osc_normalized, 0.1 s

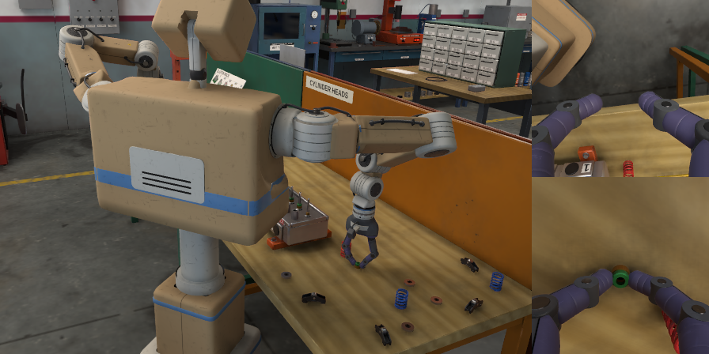R 288 -345 18, 0 0 -100, 18 98 0, 11, tips 0 -14 146, 0 14 146. L 327 376 231, 0 0 -100, 71 70 0, 30, tips 0 23 146, 0 -23 147. Base. Camera -929 -598 750, 85 38 -37, 42 -91 3

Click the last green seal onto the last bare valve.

[0.000, 0.000, 0.000, 0.000, 0.000, 0.000, 1.00, 0.000, 0.000, 0.000, 0.000, 0.000, 0.000, 0.000, 0.000, 0.000, 0.000, 0.000, 0.000, 0.52, 0.000, 0.000, 0.000, 0.000, 0.000, 0.000, 0.000, 0.000, 0.000]
